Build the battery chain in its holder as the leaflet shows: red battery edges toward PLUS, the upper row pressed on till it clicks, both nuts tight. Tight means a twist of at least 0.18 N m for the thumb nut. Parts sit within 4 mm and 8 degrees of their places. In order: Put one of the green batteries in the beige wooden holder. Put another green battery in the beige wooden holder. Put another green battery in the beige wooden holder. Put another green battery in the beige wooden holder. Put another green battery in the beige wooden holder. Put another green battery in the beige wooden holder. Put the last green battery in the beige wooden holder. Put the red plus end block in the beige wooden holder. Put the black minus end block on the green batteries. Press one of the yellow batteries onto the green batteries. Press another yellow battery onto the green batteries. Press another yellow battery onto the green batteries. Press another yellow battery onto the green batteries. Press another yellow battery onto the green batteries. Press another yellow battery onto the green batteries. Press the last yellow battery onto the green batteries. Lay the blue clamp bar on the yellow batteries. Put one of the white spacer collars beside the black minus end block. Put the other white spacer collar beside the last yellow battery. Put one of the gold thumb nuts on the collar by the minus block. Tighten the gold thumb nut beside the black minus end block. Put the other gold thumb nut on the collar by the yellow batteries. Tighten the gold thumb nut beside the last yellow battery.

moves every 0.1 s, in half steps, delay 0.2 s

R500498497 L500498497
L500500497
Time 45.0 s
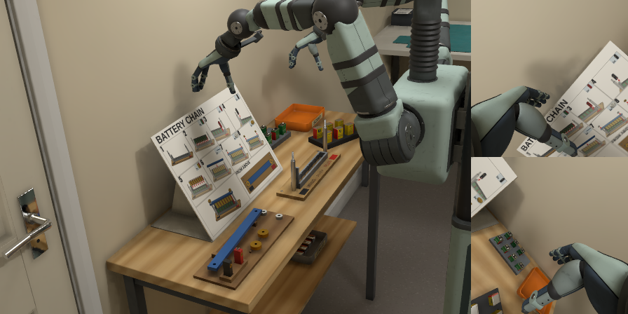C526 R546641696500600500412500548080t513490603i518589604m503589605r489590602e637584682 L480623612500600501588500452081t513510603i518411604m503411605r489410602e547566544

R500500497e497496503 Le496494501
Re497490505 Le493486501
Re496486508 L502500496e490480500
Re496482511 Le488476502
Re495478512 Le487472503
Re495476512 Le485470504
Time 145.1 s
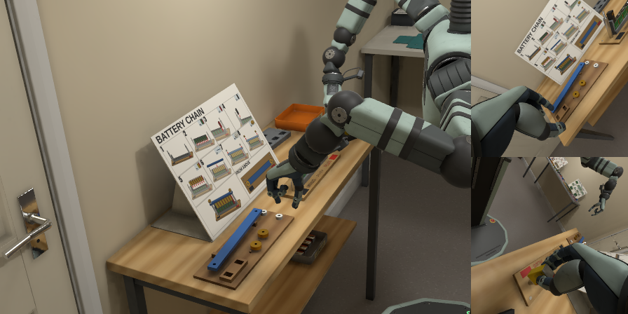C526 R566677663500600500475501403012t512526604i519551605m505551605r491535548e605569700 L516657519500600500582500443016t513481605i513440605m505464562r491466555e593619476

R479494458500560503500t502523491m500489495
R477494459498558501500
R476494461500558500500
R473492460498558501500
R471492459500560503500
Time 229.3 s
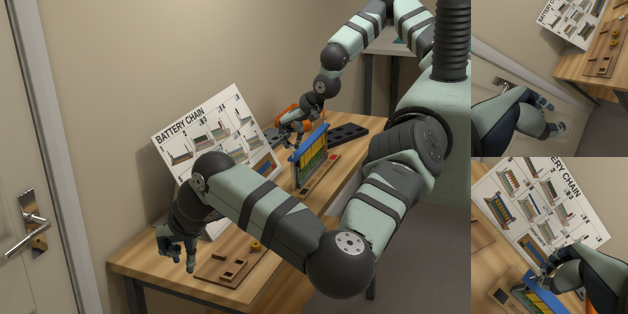C526 R527667609500600501413500549011t513525605i520549605m505549605r492534552e596579627 L465657469500600500565500424016t513481605i513440605m505464562r491466555e528618408

R504500499502500499500t500510497i499495499m500495498r500500498
R505504496504500499500t501511497i499494498r500500498
R503508495506500501500t500510497i499495498r500500498
R503510495506500501500t500507498i499496498m499496498r500501498
R503508497i499497499
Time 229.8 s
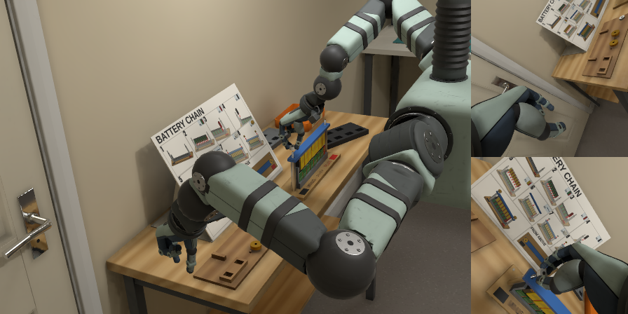C526 R527668608500600503413499548010t513526605i520549605m506549605r492534550e594579626 L465656469500600500565500424016t513481605i513440605m505464562r491466555e528618408

R504506499501500502500i499496499
R504508502t501510498i499495499e498512507
R504510502t501510497m500495498r500501499e498514507
R503510500
R503510500t500507498i499496499m501496499
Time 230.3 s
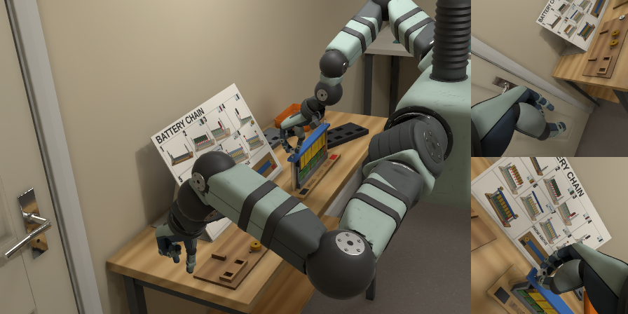C526 R528671608500600505413497549010t513526605i520549606m505549605r491536548e592581626 L465656469500600500565500424016t513481605i513440605m505464562r491466555e528618408

R503510500t500506499m501497499
R503510500m500497499r500499501
R503508500t500504499i499497499r500499502
R503504500m500498499
Rt500503499i500498499r500499502
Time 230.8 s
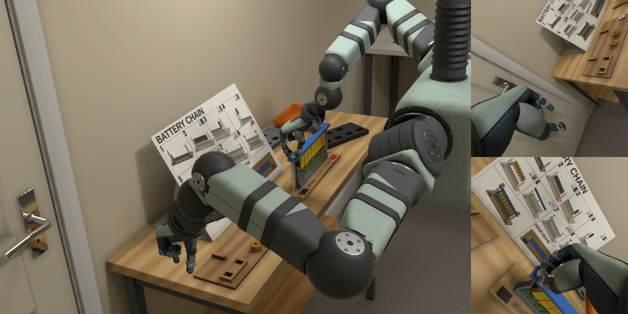C526 R528674608500600505413497549011t512526605i520549606m505549606r492535548e591582627 L465656469500600500565500424016t513481605i513440605m505464562r491466555e528618408

Rr500499503
hold
Rt500502500m500499500r500500501
Rt500501500i499500500r500500499
R503500500500502500500t500499500i500501500m500501500r500500498
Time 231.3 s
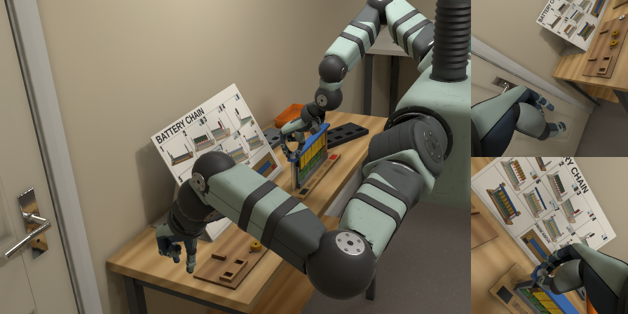C526 R528674608500600505413497549011t512525605i520549605m505550606r492534552e591582627 L465656469500600500565500424016t513481605i513440605m505464562r491466555e528618408

Ri500501500
Rt500499500i500501500m500501500
Rt500499500i500501500m500501500
Rt500496500i500504500m500504500
Rt500494500i500508500m500509500r500500502
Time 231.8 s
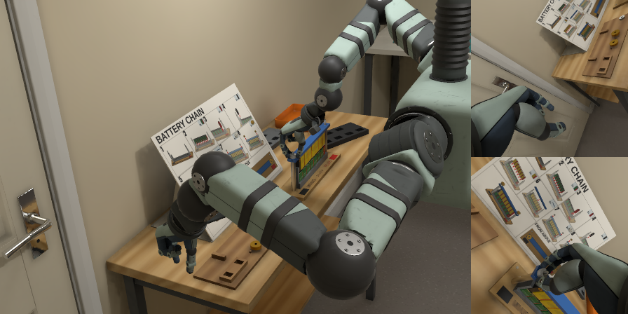C526 R528674608500600505413497549014t512524605i520551606m505551606r492534550e590582627 L465656469500600501565500424016t513481605i513440605m505464562r491466555e528618408

R503492500r500500504
R503474500t501498500m500504500r500500504
R501462494r500500503
R496468480498498501500
R490486462r500500501
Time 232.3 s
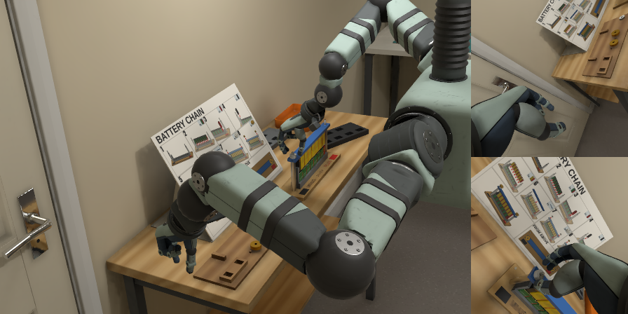C526 R527670608500600505413497549028t513519605i520559606m505559606r492534554e591579626 L465656469500600500565500424016t513481605i513440605m505464562r491466555e528618408

R480520444
R474550431499500498500i500501500m500501500
R471564423497500500500t500499500e403540450
R474566423496500501500
R479562430496500501500
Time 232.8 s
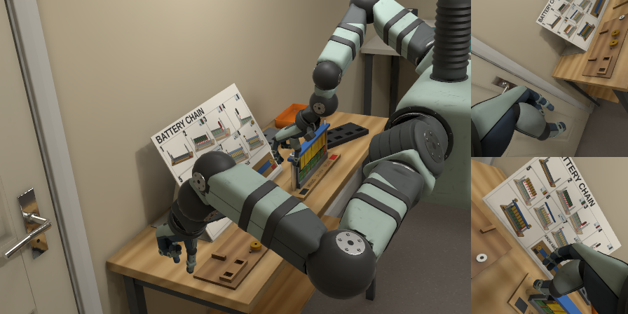C526 R521677591500600503413499549028t513519605i520560606m506560606r492534555e573582615 L465657469500600500565500424016t513481605i513440605m505464562r491466555e528618408

R482554440
R485546450498500501500
R488540460
R494534477498500501500r500500501
R497526490
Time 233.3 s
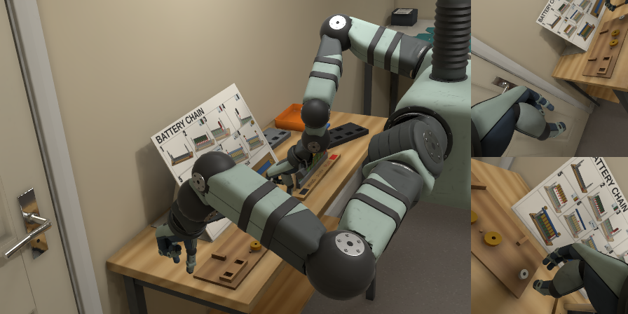C526 R516691576500600501413500549029t513518605i520560606m506560606r492534555e558591603 L465656469500600500565500424016t513481605i513440605m505464562r491466555e528618408

R500512497
R503502500
hold
hold
R504512502
R505526503
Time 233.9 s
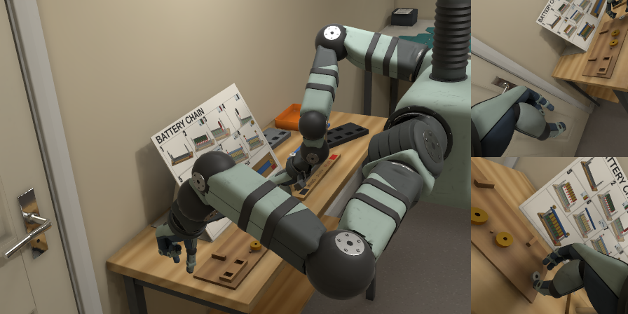C526 R515696574500600500413500549029t513518605i520560606m506560606r492534556e555596600 L465656469500600500565500424016t513481605i513440605m505464562r491466555e528618408

R505526503
R504520502t500504500i500497500m500497500
R503510500500500500500t500507500i500494500m500494500
R503504500i500494500m500494500
R503502500t500507499i500494499m500494499
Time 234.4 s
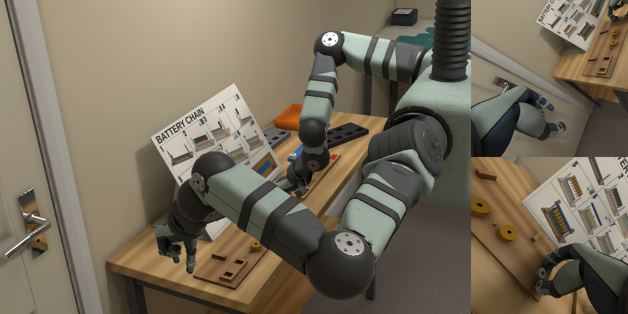C526 R516701574500600500413500549028t513519605i520559606m505560606r492534556e554600600 L465656469500600500565500424016t513481605i513440605m505464562r491466555e528618408

Rt500507499i500495499m500494499
Rt501511497i499495499m500495498r500500499
R501498502t503522492i498490497m499491496r500500497
R501486502t504532484i497485494m499486492
R503466500t503528487r500500498
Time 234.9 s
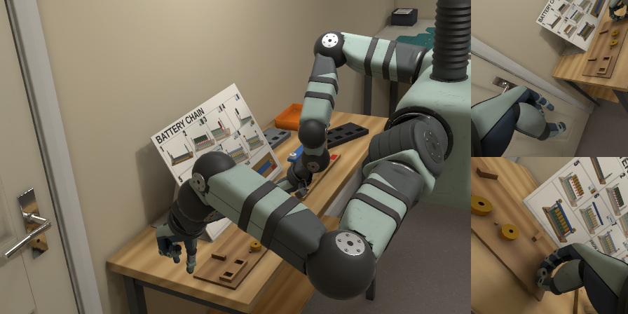C526 R516701574500600500413500549012t512526605i520551605m506551605r492534556e554600600 L465656469500600501565500424016t513481605i513440605m505464562r491466555e528618408

R508448504t502525489m499487494r500500498e514464511
R516434513t502523490r500500498e526454523
R529428533t502521491i498487495m499489495r500500498
R546428553t501517493i498490496m501491496r500500498
R560432570499500498500t500515495m501493497r500500498
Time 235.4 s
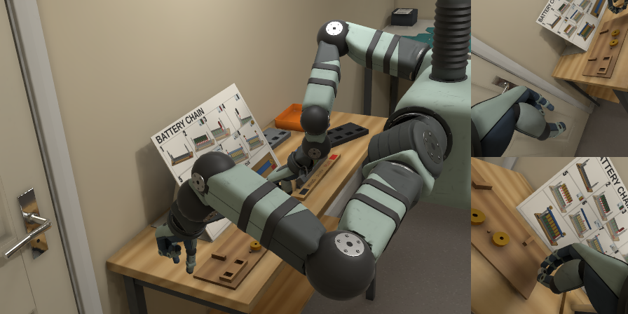C526 R518689576500600500413500549008t513530604i520551605m504550605r492534551e560589605 L465657469500600501565500424016t513481605i513440605m505464562r491466555e528618408

R567440582t499512496i498494498m501494497r500501498
R572446588t499511496r500501498e631476587
R572450591t500511496i499495498m500494497r500501498e651496583
R567458598t500510496i499495498e664518570
R562466601499500498500t500511496r500501499e672540556
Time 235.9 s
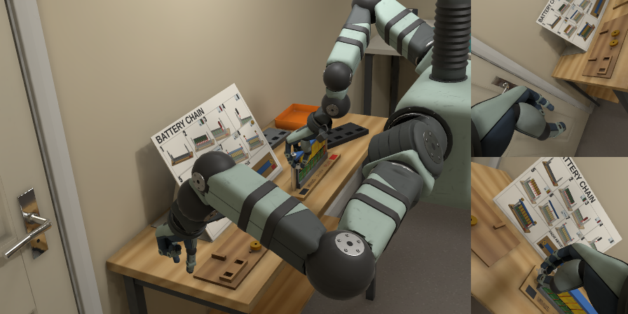C526 R534671598500600500413500549008t512529604i520549605m505551605r492535548e594579627 L465656469500600501565500424016t513481605i513440605m505464562r491466555e528618408

R556474607t501514495i499493498m500492496e665562538
R550482612t501517494i498492497m500491496
R544492617500500500500t501518494i498491497
R537498617
R532504611t501517494
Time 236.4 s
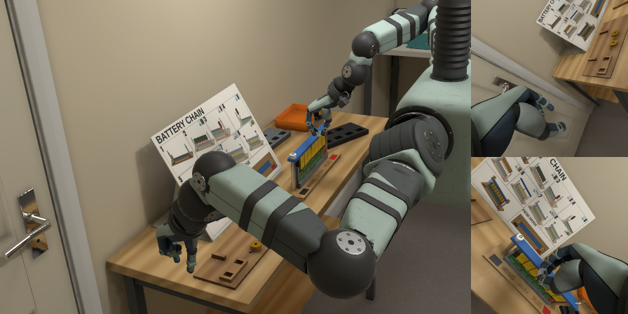C526 R549664628500600500413500549009t512529604i520550605m506550605r492536547e636597635 L466656469500600501565500424016t513481605i513440605m505464562r491466555e528618408

R527506602t501515494i498492497m499492496
R521508589t501513495i498493497
R520510572t501512496i498493498m500493497
R514516548m500493497
R509520526t501514495m500492496
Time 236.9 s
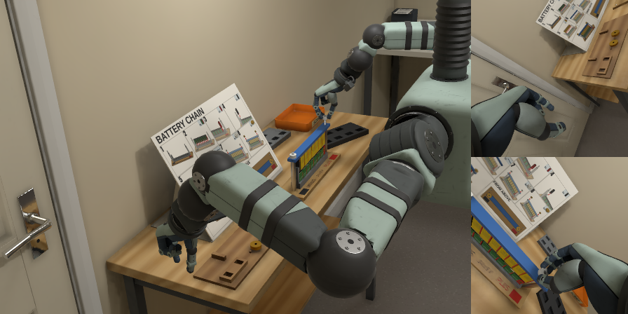C526 R556665654500600500413500549008t512529604i520550605m505551605r492536547e644606634 L466656469500600500565500424016t513481605i513440605m505464562r491466555e528618408

R505510512t500513495
R503502503
hold
hold
hold
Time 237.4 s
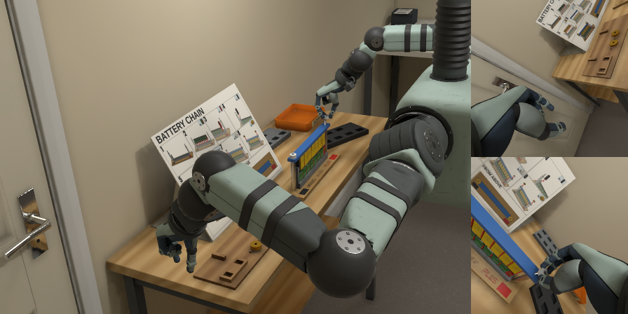C526 R558668662500600500413500549009t512529604i520550605m505550605r492536547e645607633 L466656469500600500565500424016t513481605i513440605m505464562r491466555e528618408

hold
R500500500500500503500
R497502503502500512500
R497504503503500513500
R500504500
R502506499
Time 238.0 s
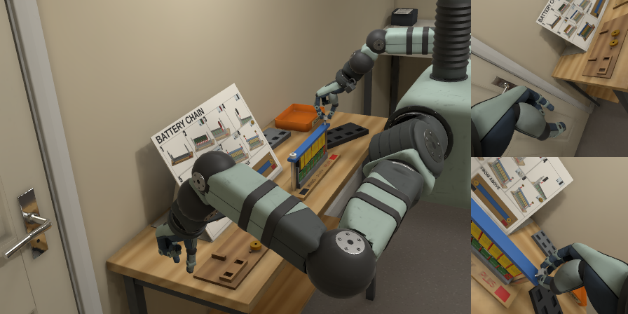C526 R557669662494600501413494549009t512529604i520550605m505550605r492536547e647611633 L466656469500600500565500424016t513481605i513440605m505464562r491466555e528618408

R502508499i499492497
R502510499
R502510499t501514496
R502508499t502514495
R502508499
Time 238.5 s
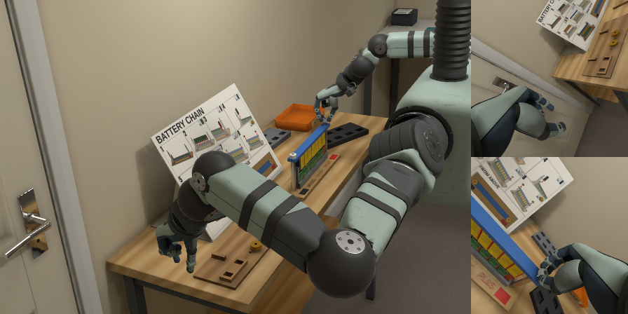C526 R557671662494600501413494549008t511529604i520549605m505551605r492536547e647611633 L466656469500600500565500424016t513481605i513440605m505464562r491466555e528618408

R502510499
R502508499
R502504499t502513496
hold
hold
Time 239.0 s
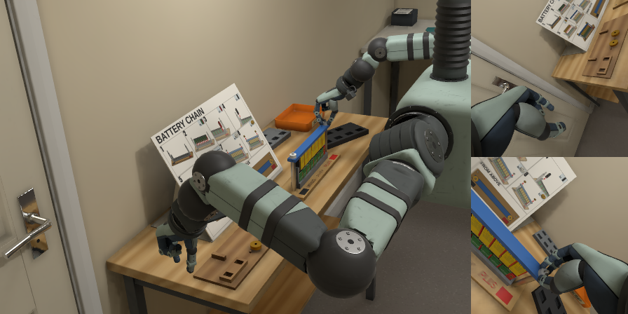C526 R557673662493600501413494549008t511529604i521549605m505551605r492536547e647611633 L466656469500600500565500424016t513481605i513440605m505464562r491466555e528618408

Rt501509497i499495498m500495498
Rt500502500i500499500m500499500
Rt500499500i500501500m500501500
hold
Rt500499500i500501500m500501500
Ri500501500m500501500
Rt500496500i500504500m500504500
R502496499t501492500i500509500m500508500r500499503
R502476499t501494500i500510500m501509500r500499504
R499458493i499505500m501506500r500499504
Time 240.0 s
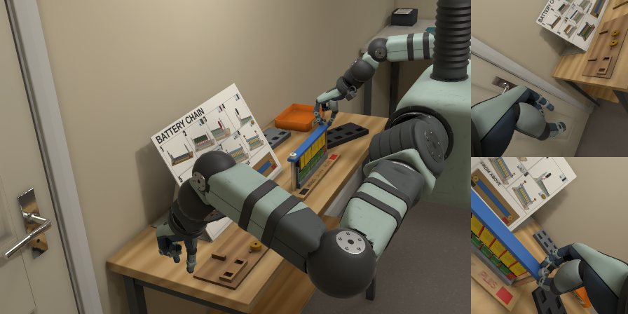C526 R557674662493600501413494549014t511526604i521552605m505553605r492536547e647611633 L466656469500600500565500424016t513481605i513440605m505464562r491466555e528618408

R492464462500496500500m501500500r500499504
R484476430500490500500r500499504
R475486407500484500500r500499504
R471494392500480500500t501497500i500502500m500502500
R470500385500474500500t501494500i500506500m500506500
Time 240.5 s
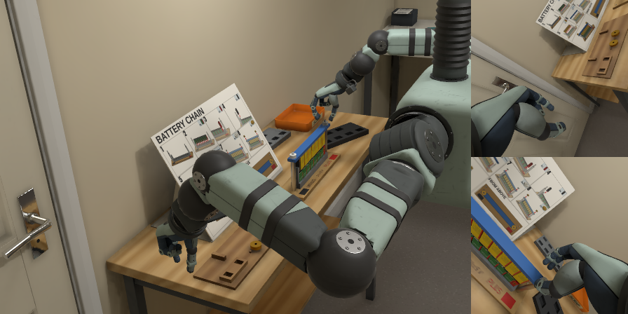C526 R554666652493600501411494544027t512520604i520560605m506560605r492534554e646609633 L466656469500600500565500424016t513481605i513440605m505464562r491466555e528618408

R469500383499470498500t500494500
R465502384500468497500
R462506387500466497500e422446509
R457514388500464497500
R453518392500464500500
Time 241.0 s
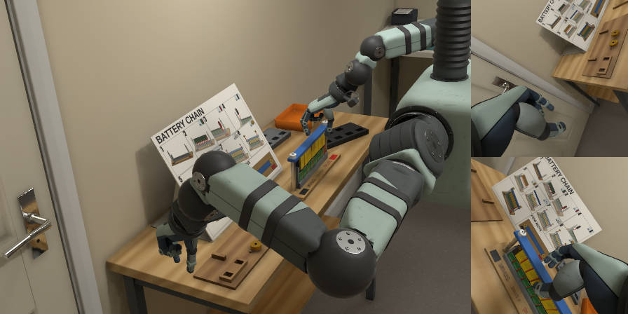C526 R544667620495600500402495519039t512514604i520565605m506565605r492534556e632596636 L466656469500600500565500424016t513481605i513440605m505464562r491466555e528618408

R449522394500464500500
R446528397502464499500
R440534402502464499500e373500475
R437538404500464500500e378516468
R435542408500466500500e383524459
